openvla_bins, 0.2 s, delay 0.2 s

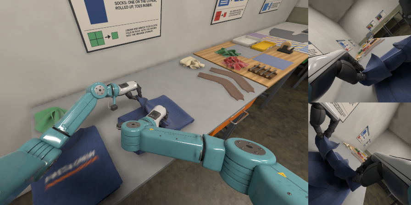R 32 76 577, 27 39 88, 51 -83 21, 3, tips 16 33 125, 22 51 126, 4 52 127. L -79 -33 693, 38 42 82, -67 74 -7, 1, tips 14 -34 125, 21 -50 126, 3 -50 127. Base. Head 14 43. Camera 1397, 0 -73 -68

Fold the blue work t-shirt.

118 143 134 122 123 129 0 128 128 128 128 128 128 128 128 128 119 144 133 123 127 133 0 128 128 128 128 128 128 128 128 128 128 128 128 128 128
